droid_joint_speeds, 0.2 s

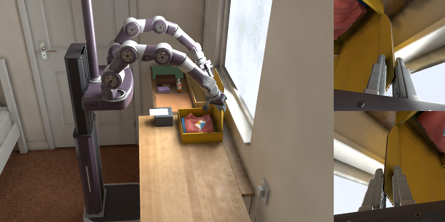R joints 7 34 46 52 47 30 -99, 636 -177 248, 45 32 -83, -76 62 -18, 16. L joints 6 35 41 57 49 29 -101, 636 165 251, 45 -33 -83, 77 61 18, 16. Torso joints 881. Base. Camera 223 -1779 1209, 6 86 -51, 100 -7 0

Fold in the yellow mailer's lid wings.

[-0.11, -0.06, -0.16, 0.32, -0.26, -0.21, 0.85, 0.85, -0.11, -0.09, -0.10, 0.30, -0.16, -0.26, 0.76, 0.85, 0.000, 0.000, 0.000, 0.00]
